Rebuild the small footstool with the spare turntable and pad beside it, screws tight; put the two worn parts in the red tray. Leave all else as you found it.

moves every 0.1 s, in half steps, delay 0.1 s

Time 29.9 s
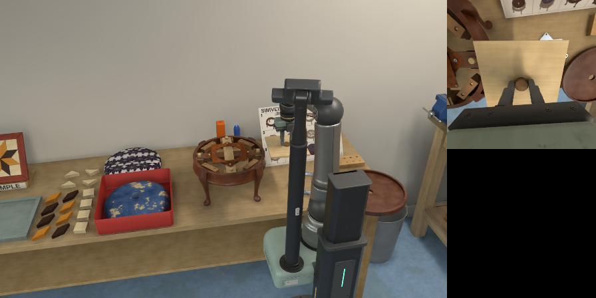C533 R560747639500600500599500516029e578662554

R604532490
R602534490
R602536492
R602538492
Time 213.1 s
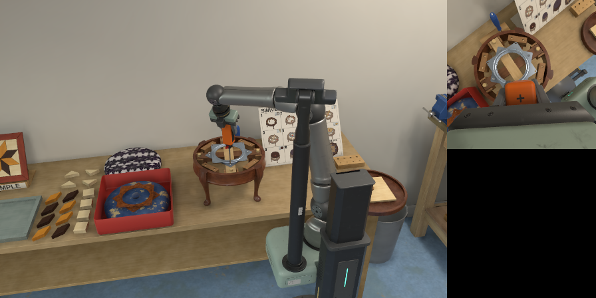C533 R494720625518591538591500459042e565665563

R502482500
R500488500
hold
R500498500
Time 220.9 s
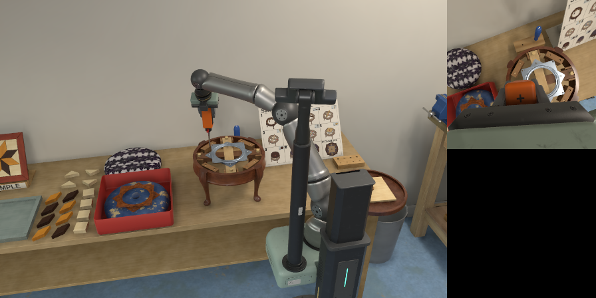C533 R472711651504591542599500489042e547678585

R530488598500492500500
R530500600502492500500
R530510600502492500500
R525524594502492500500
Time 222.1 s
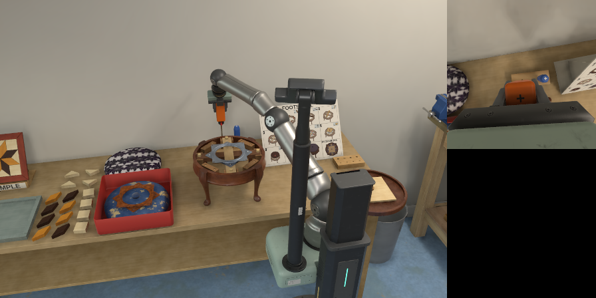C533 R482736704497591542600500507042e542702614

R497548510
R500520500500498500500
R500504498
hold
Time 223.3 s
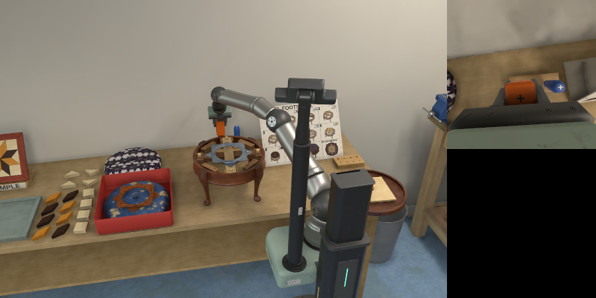C533 R481758708496591542600500510042e545705617

R502528498
R502512498
hold
hold
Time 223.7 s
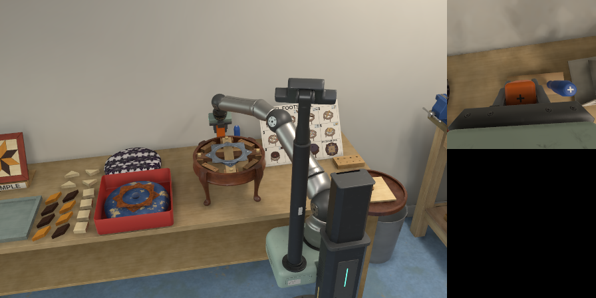C533 R481766708496591542600500510042e546705618

hold
R500500498500500500524
hold
hold
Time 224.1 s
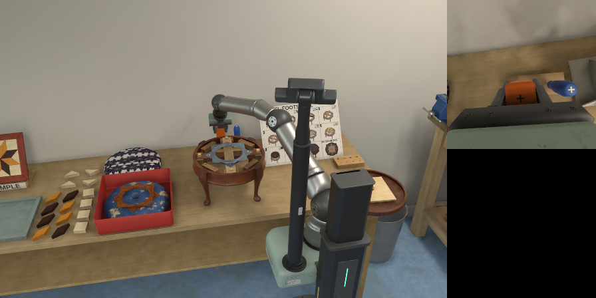C533 R481766708496590543600500510062e546705618

hold
R500490496
R501470486
R502446476
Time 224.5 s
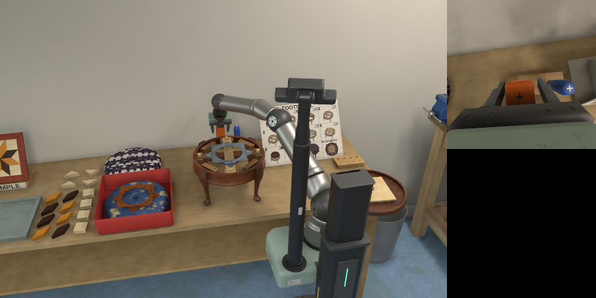C533 R481764707496591542600500510066e546704617

R503426466
R517426459498500500500
R540440453494500500500
R567462453492500499484e564440467
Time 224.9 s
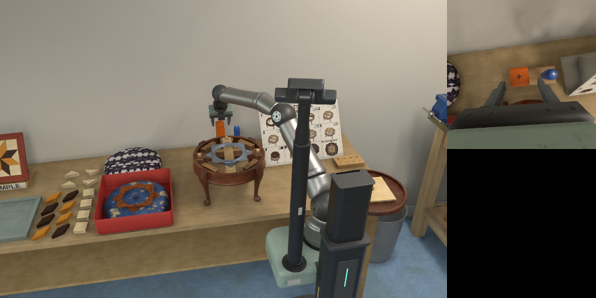C533 R483749699496591542599500510066e549695612

R587484453492498499500
R599502456492498499500
R603514458492500499500
R603518460492500499500
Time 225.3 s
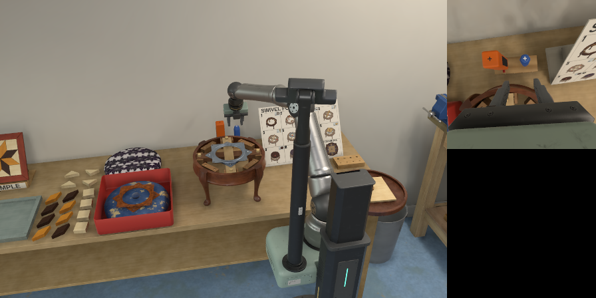C533 R503747689496593537599500511050e564682603

R603520462492498499500
R603522462492498499500
R601524462492500499500
R601524460492500499500
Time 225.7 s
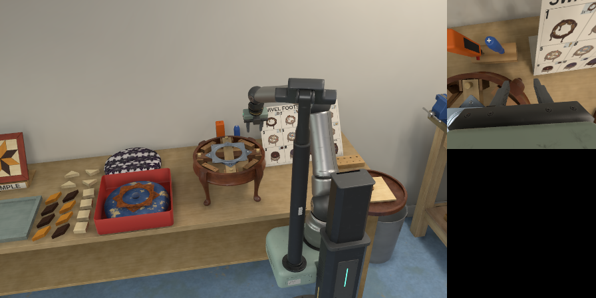C533 R526752680496595532599500512050e577673591

R601524460492500499500
R601524460492500499500
R601524460492498499500
R601524460492498499500
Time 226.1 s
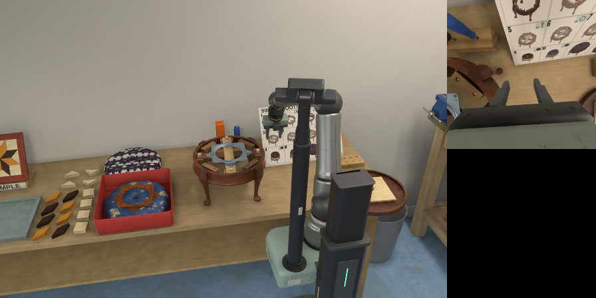C533 R548757671497596526599500512050e584668580

R601524460492500499500
R599526460492500499500
R601526460494500498500
R601524462494498498500
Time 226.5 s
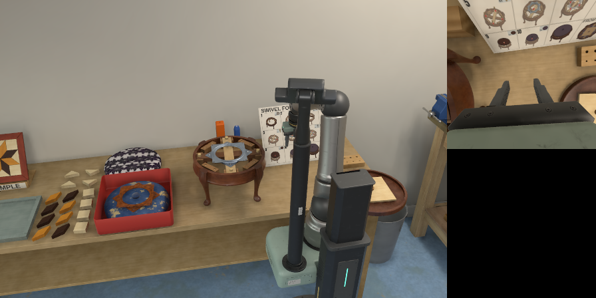C533 R570763662498598521599500513050e587665572

R601524460492498499500
R601526460492500499500
R601524460494500498500
R601524460494500498500
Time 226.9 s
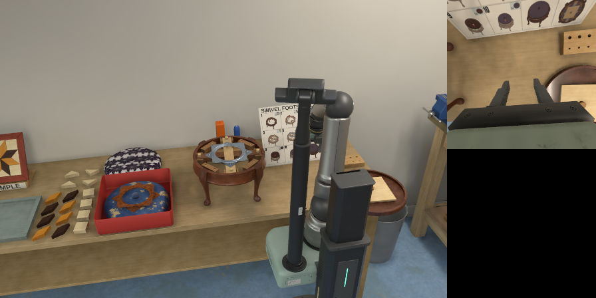C533 R593768654498599516599500514050e590664567

R601526458492498499500
R601526458492498499500
R599526458494500498500e532506502
R597528456494500498500
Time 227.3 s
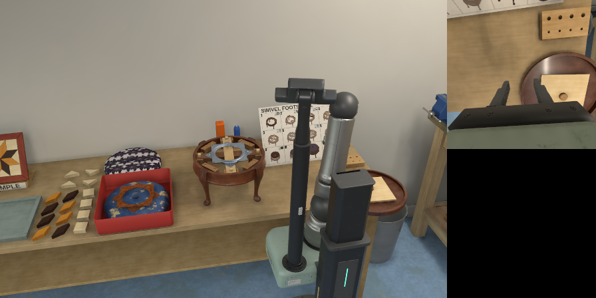C533 R615774645498599511599500515050e594664566

R597530452492500499500
R595532453492498499500
R594536451492498499500
R588542451494500498500
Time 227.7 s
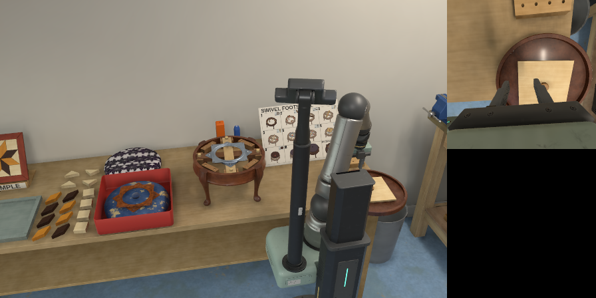C533 R636781634499600506599501516050e602666568

R581552454494500496500
R561556463494500496500
R535550479496500498500
R515534491
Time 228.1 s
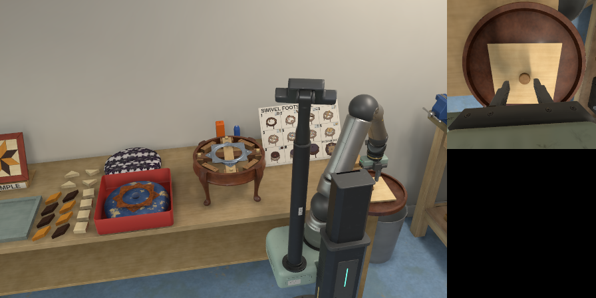C533 R651792625500600501599500516050e613670571

R504516498
hold
hold
R500500500498500500500
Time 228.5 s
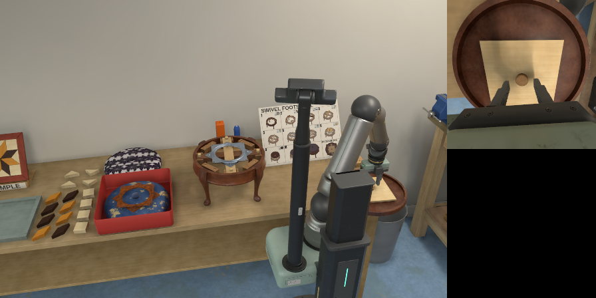C533 R652795625500600501599500516050e616671573

hold
hold
R502510500
R502522500
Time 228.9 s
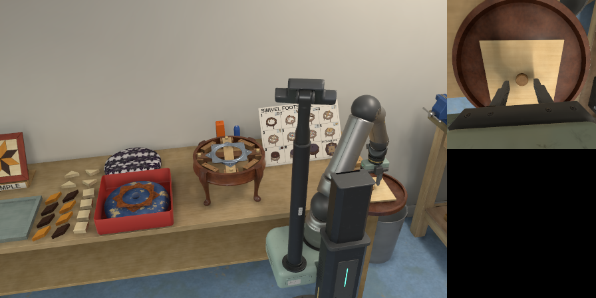C533 R652795625500600500599500516050e616672574

R500524500
R500518500
R500510502
hold
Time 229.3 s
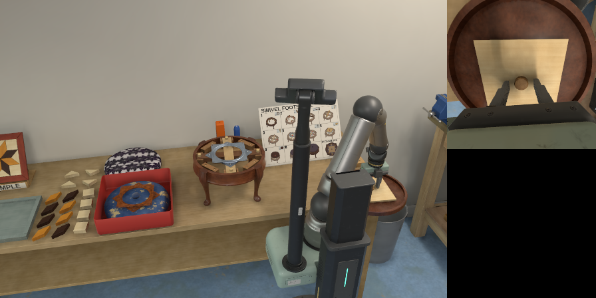C533 R653800625500600500599500516050e618673576

hold
R500500498500500500460
R500500498500500500460
R500500500500500500460
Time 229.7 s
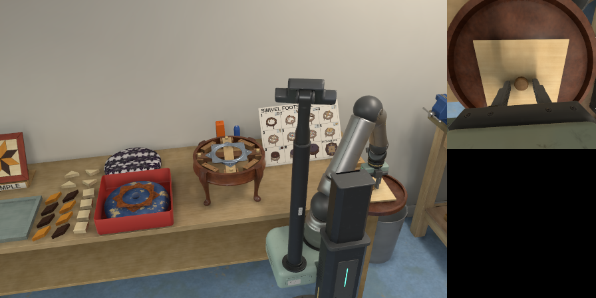C533 R653800625500600500599500516031e618673576

R500500502500500500490
R500500500500500500490
R500500500500500500490
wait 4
R500480500
R496456500
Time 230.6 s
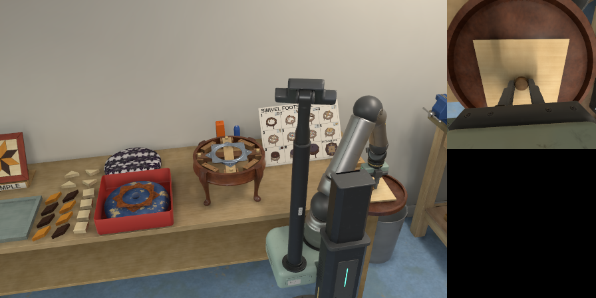C533 R653800625500600500599500516029e618673576

R482436505
R465428513
R443428518
R425432522
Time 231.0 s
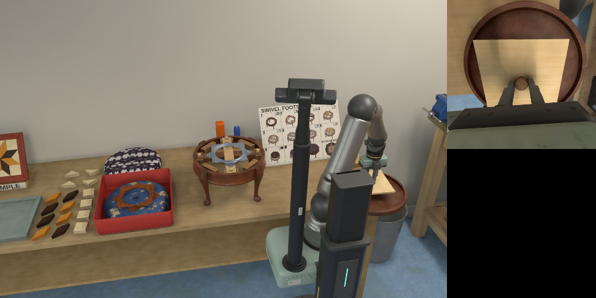C533 R648788626500600500599500516029e610669571

R414438525
R412444525
R408450523
R405452519
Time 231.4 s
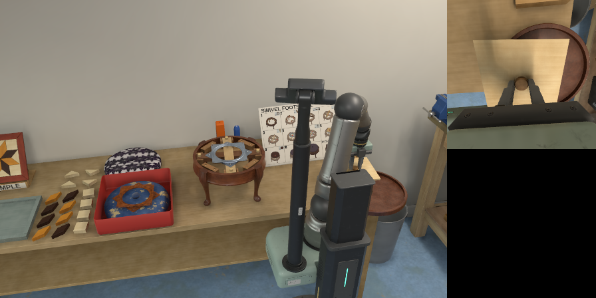C533 R631774631500600500599500516029e597665564

R403454516
R401456514
R401458512
R400460510
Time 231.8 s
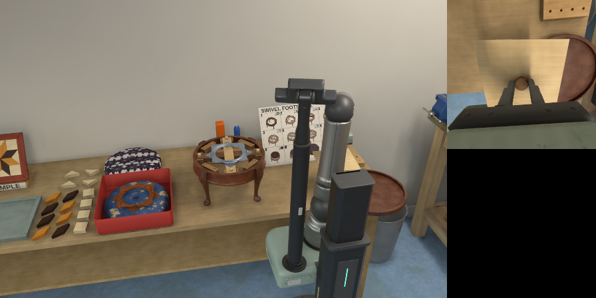C533 R609764635500600500599500516029e587663558

R400460510
R400460510
R400462510
R398464508
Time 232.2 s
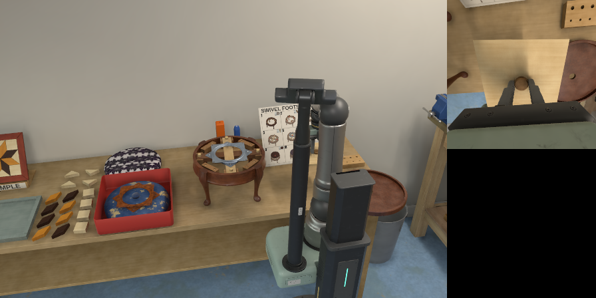C533 R587755637500600500599500516029e582662554

R398464508
R398466508
R396470508
R394474508
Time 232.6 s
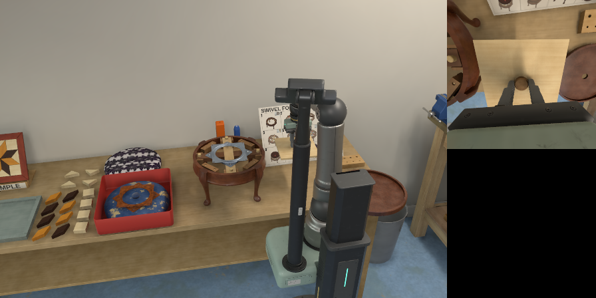C533 R565748639500600500599500516029e580662554

R394480508
R394486508e510506551
R392490508
R394492510
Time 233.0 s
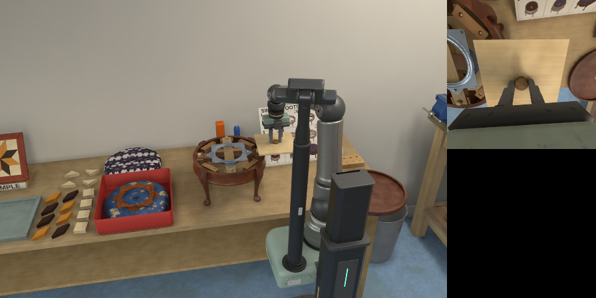C533 R541743640500600500599500516029e581663562

R390494508
R392494508
R392498508
R392504506
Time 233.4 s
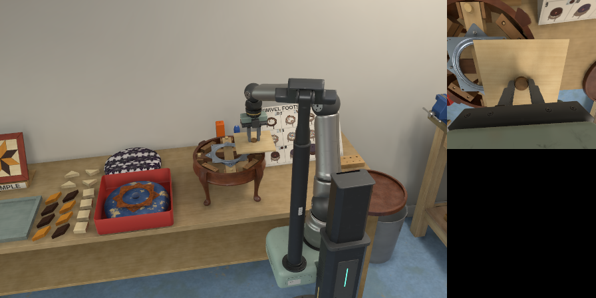C533 R518742642500600500599500516029e580667579

R398516506
R410526507e455538562
R442534504
R472534502
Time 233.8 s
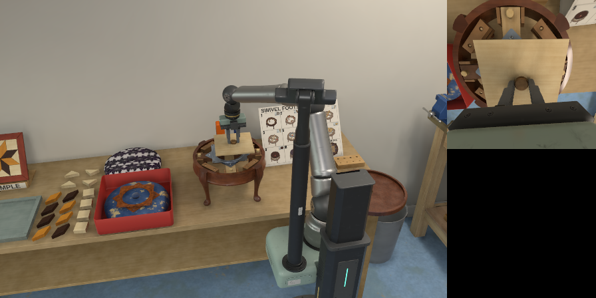C533 R495745644500600500599500516029e570675594

R492520501
hold
hold
hold
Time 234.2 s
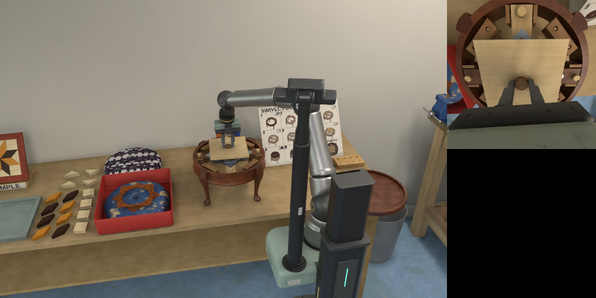C533 R492750644500600500599500516029e568677597

R502508500504500500500
R502516500508500499500
R502516500
R500514500
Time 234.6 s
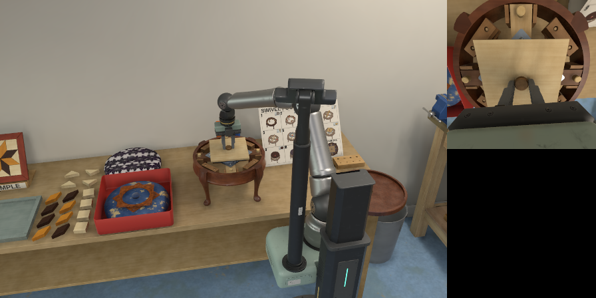C533 R492752644500600503599500516029e568677596

R500510498
R502506494498500500500
R502504496496500500500
R502504498494500498500
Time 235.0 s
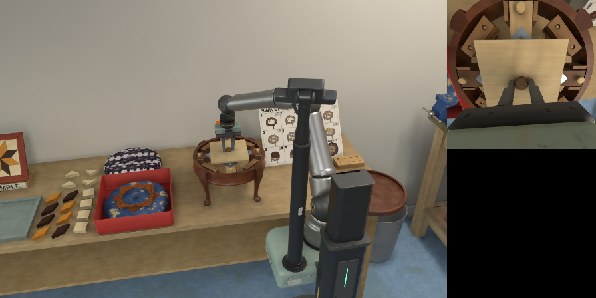C533 R492754644499600503599500516029e568677596

R500502500
R500502502
hold
hold
R500502502500500500516
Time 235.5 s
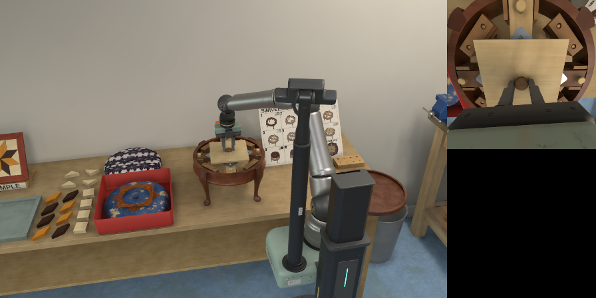C533 R492754644500600501599500516029e568678598

hold
R500502500
hold
R502490500
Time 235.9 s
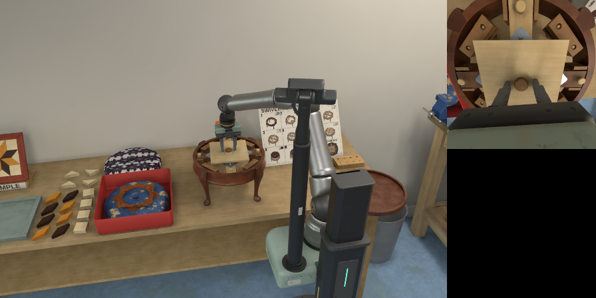C533 R492755644500600500599500516045e568678598

R504470500
R518458501505504508500
R540460503514508519500
R566466503518510527500
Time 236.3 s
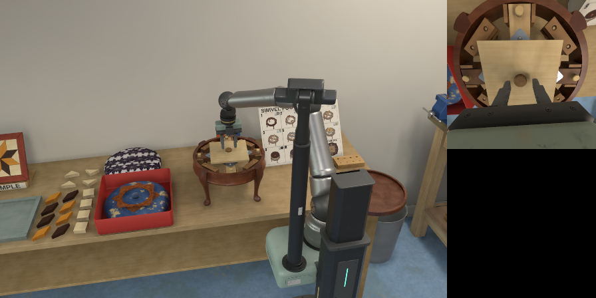C533 R493750644498600502599502515045e570675594

R584476502518510531500
R596486501518508531486
R602492500518510529500
R602498502516510529500
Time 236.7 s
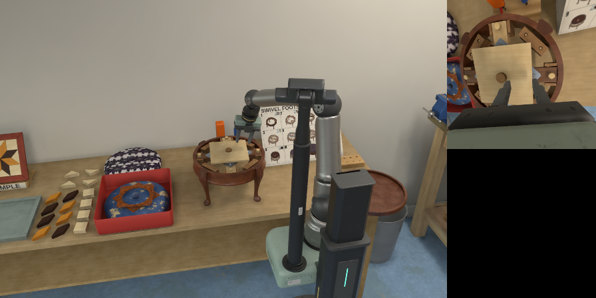C533 R511744645477596517597522510032e581664568

R605500504514510529500
R607498504514510527500
R604496502512508527500
R604500500512508527500
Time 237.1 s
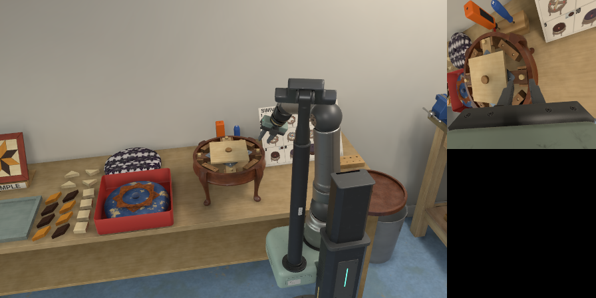C533 R534744645459586530591541505031e574662544

R604502500510508525500
R606502498510510525500
R608502500508510525500
R608504498508510525500
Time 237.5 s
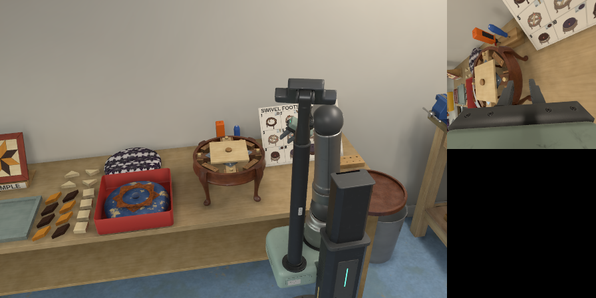C533 R558744645445573540581559504031e575663540

R606506498508510525500
R606508492508512523500
R607510488506512524500
R605514482506512524500
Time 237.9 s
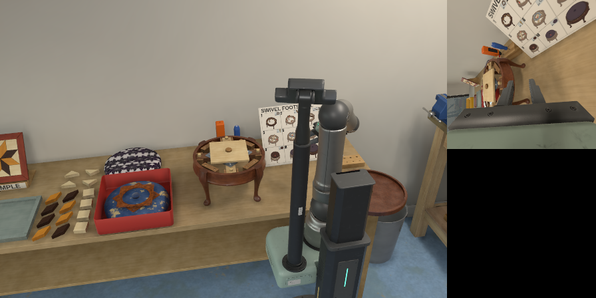C533 R581745644436559549568573502031e582662548

R602520476506514524500
R598524466506516524500
R597528460506516524500
R593534455506516524500e579518534
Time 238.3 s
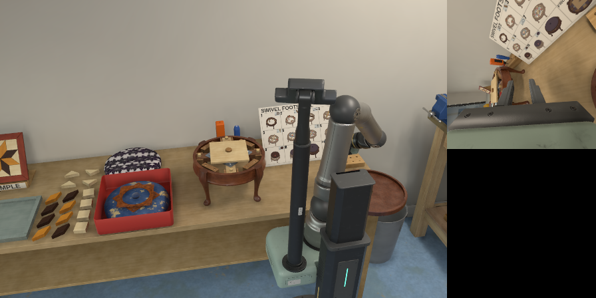C533 R604749638432544559554584499031e594663558

R588538449506516522500
R582540444504518522500
R575542438504520522500
R571546432506520520500
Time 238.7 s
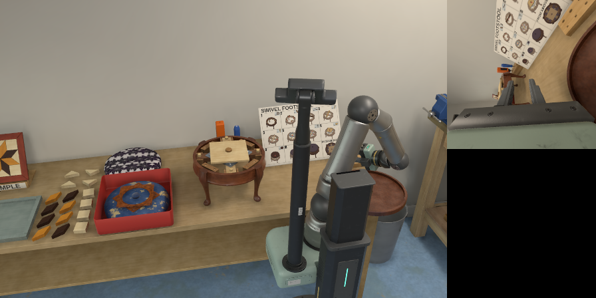C533 R624757627434530569538592497031e612668564

R567548429506522520500
R561550427506524520500
R552552422505524518500
R546554418505524516500
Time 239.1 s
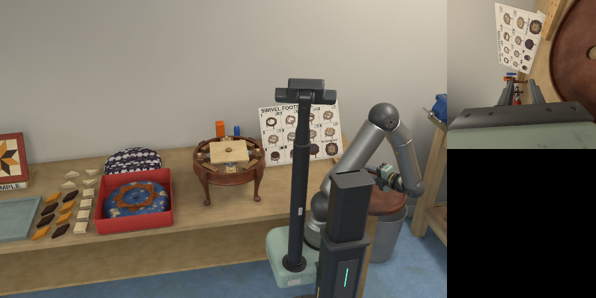C533 R639767611444516581523597496031e631677564

R540554417505526516500
R536556415505526516500
R534560415505526514500
R532566419503528512500e568568423
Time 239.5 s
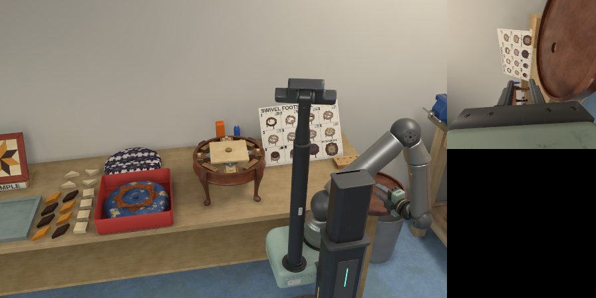C533 R648779593459507591510599497031e650689557

R528572424503530510500e559570405
R525576438505530508500
R521580462502528506500
R515564491500524502500
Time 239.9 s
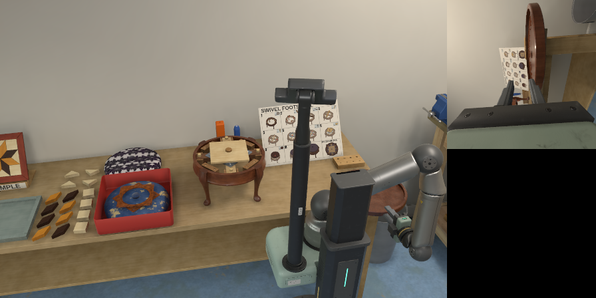C533 R654795576480501598501600500031e664706539

R506536520500514500500
R500514526500506500500
R499504514
hold
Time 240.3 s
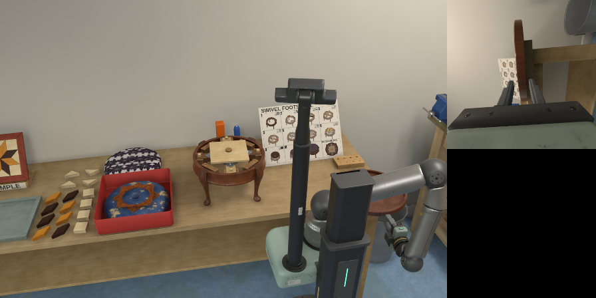C533 R656804578492500600500600500031e669716536

hold
R498500524
R496500546
R495500563
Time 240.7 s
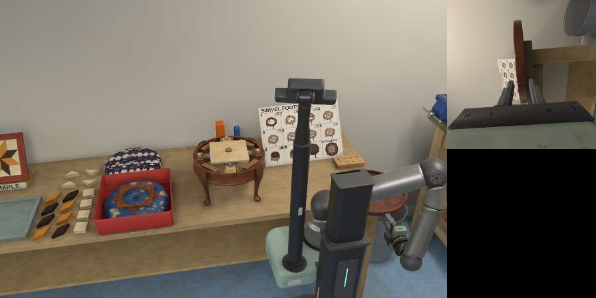C533 R656804580492500600500600500031e669716538

R495500565
R494500557
R497500538
R499498518
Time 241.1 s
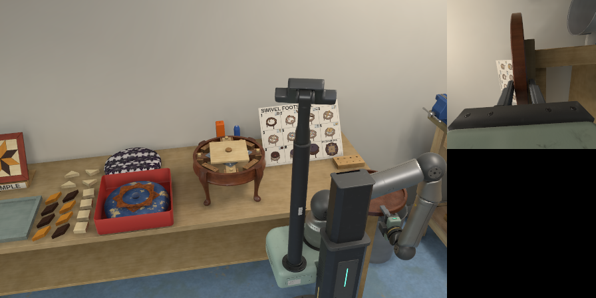C533 R655804594492500600500600500031e669715545

hold
R500500500
R500502500500500500469
hold
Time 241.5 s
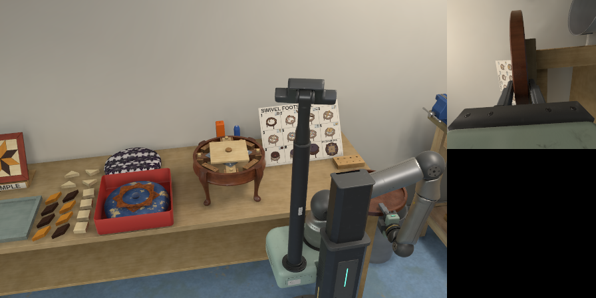C533 R655804596492500600500600500031e669714547

R500500500
hold
hold
hold
R500480500502500500500
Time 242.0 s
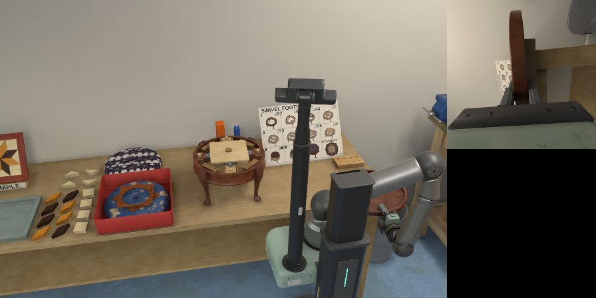C533 R654804596492500600500600500024e669715547

R496456504504496500500
R483430515506486500500
R470416528508476501500
R453414538506472502500
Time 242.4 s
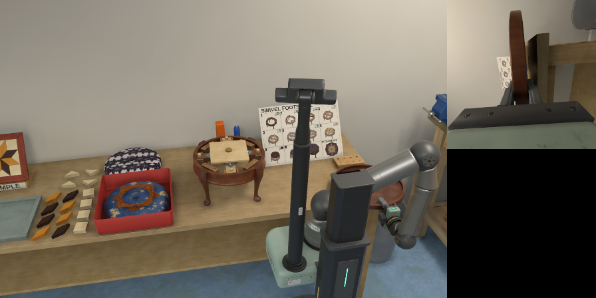C533 R652794598485502599500600498024e663705549

R439418547506470502500
R432424551508470501500
R430428552508470501500
R430432552506472502500
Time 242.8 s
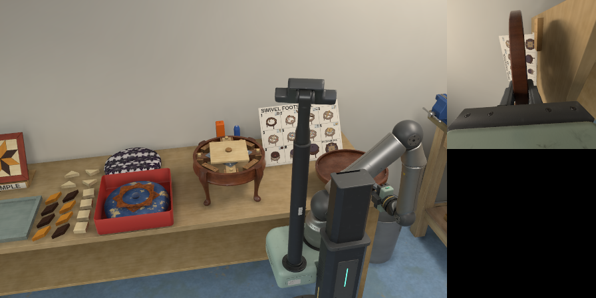C533 R639777608462501593501600499024e649689557

R430434554506472502500
R430436554506472504500
R428436552504472504500
R424438550504474504500
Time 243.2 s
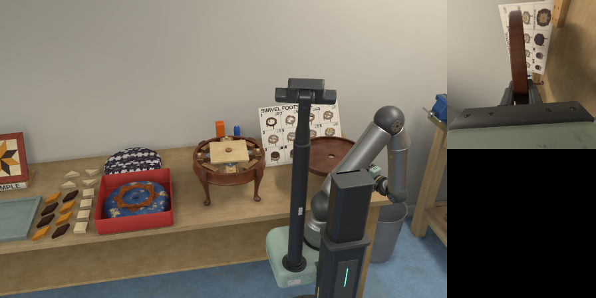C533 R623763620443502582501600499024e633677563

R421440548506474504500
R417444543506474504500
R415446539504476504500
R410452535504476504500
